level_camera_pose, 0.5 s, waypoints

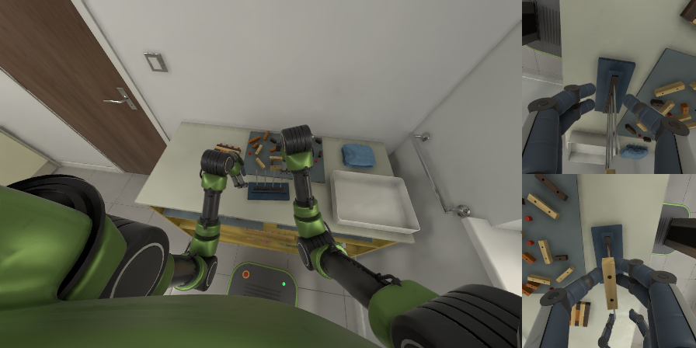R 97 582 411, -1 100 -3, -2 -3 -100, 11, tips 0 -14 145, 12 14 147, -12 14 147. L -76 644 393, 28 96 1, -3 0 100, 35, tips 0 27 146, 12 -25 146, -12 -25 146. Base. Camera 800, 0 84 54, 100 0 0
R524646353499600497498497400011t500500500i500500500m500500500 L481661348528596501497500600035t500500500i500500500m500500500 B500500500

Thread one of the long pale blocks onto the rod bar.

R524647352499600496498496400000t500505498i500496499m500496499 Lt500499501
